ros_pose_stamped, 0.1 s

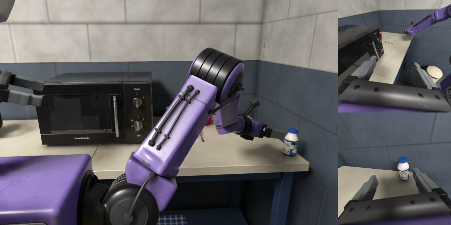R 491 -711 109, 35 -89 -29, -93 -37 0, 94. L 372 33 288, 38 -86 -34, -92 -32 -22, 94. Camera -300 -292 423, 96 -6 -29, -7 -100 0
right_pose: {position: {x: 0.4909, y: -0.7114, z: 0.1087}, orientation: {x: 0.666, y: -0.452, z: 0.491, w: 0.334}}
right_gripper: {position: 0.0940}
left_pose: {position: {x: 0.3718, y: 0.0334, z: 0.2879}, orientation: {x: 0.628, y: -0.524, z: 0.515, w: 0.256}}
left_gripper: {position: 0.0940}

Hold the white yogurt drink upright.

right_pose: {position: {x: 0.4917, y: -0.7292, z: 0.0906}, orientation: {x: 0.647, y: -0.478, z: 0.478, w: 0.353}}
right_gripper: {position: 0.0840}
left_pose: {position: {x: 0.3717, y: 0.0335, z: 0.2881}, orientation: {x: 0.628, y: -0.524, z: 0.515, w: 0.256}}
